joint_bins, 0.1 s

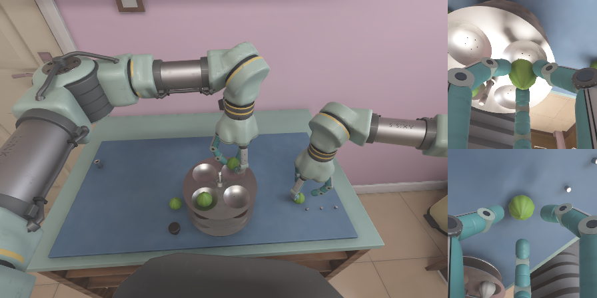R joints 88 42 -102 109 -124 93 25, 469 -198 74, 1 0 -100, -97 -26 -1, 46, tips 0 -31 146, 27 16 147, -27 16 147. L joints 93 13 -89 94 -123 115 8, 467 4 180, -4 4 -100, 80 -59 -6, 29, tips 0 22 147, 20 -11 146, -20 -11 147. Torso joints 363. Base. Camera 107 4 598, 69 5 -72, 7 -100 0

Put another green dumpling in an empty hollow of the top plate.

128 128 128 128 128 128 128 83 128 128 128 128 128 128 128 128 128 124 127 127 128 126 125 130 26 128 128 128 128 128 128 128 128 128 128 128 128 128
